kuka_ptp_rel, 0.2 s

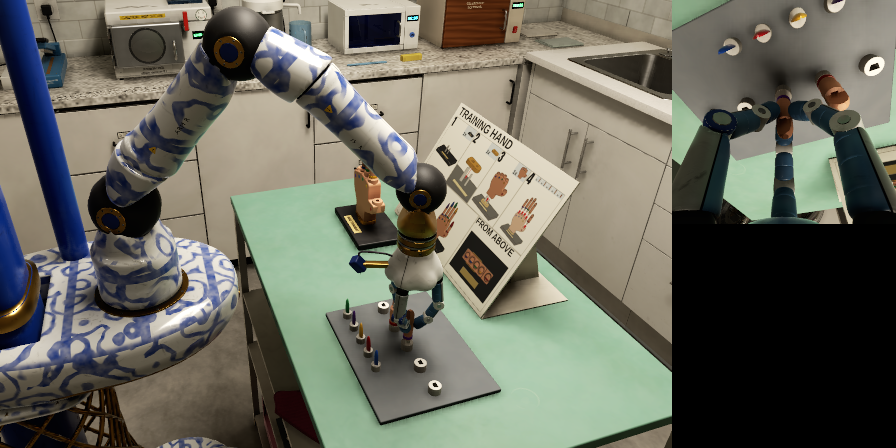R joints 25 32 -1 101 1 46 -68, 484 -206 68, 0 0 -100, 76 66 0, 10, tips 0 -13 146, 12 7 146, -11 7 146. Torso joints 541. Base. Camera 133 -892 715, 26 82 -52, 95 -30 1

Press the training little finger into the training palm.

PTP_REL {A1 -0.32, A2 -2.89, A3 0.02, A4 -0.23, A5 -0.14, A6 3.11, A7 0.44}
GRIP(0.0)
